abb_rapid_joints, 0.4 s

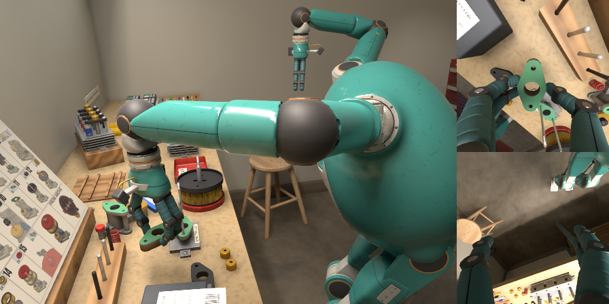R joints 103 135 -53 132 128 -101 -60, 248 -401 1081, 0 0 -100, 0 100 0, 126, tips 0 -75 146, 12 74 147, -12 74 147. L joints 108 103 -85 99 -75 87 1, 453 464 963, 0 0 -100, 95 -30 0, 39, tips 0 28 145, 12 -27 146, -12 -28 147. Torso joints 416. Base. Camera 125 1020 1374, 27 -89 -37, -96 -26 -6
T_ROB_R: MoveAbsJ [103.1,134.7,-53.4,131.7,127.8,-101.3,-60.4], vmax, fine, tool0;
T_ROB_R: g_MoveTo 126.1;
T_ROB_R: Set_thumb [0.0,-74.9,145.6];
T_ROB_R: Set_index [11.5,73.6,146.7];
T_ROB_R: Set_middle [-11.5,73.6,146.7];
T_ROB_L: MoveAbsJ [108.3,103.1,-85.2,98.8,-74.7,86.7,1.5], vmax, fine, tool0;
T_ROB_L: g_MoveTo 38.6;
T_ROB_L: Set_thumb [0.0,28.2,145.3];
T_ROB_L: Set_index [11.5,-27.2,146.4];
T_ROB_L: Set_middle [-11.5,-27.9,146.5];
Set_torso [416.3];
Set_base [0.0,0.0,0.0];

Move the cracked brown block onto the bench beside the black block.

T_ROB_R: MoveAbsJ [103.1,134.7,-53.3,131.7,127.9,-101.4,-60.4], vmax, fine, tool0;
T_ROB_L: MoveAbsJ [107.1,101.8,-97.4,99.2,-76.7,72.9,-3.6], vmax, fine, tool0;
T_ROB_L: g_MoveTo 24.1;
T_ROB_L: Set_thumb [0.0,16.4,142.4];
T_ROB_L: Set_index [11.5,-18.0,144.5];
T_ROB_L: Set_middle [-11.5,-17.7,144.6];
Set_base [0.1,0.0,0.0];
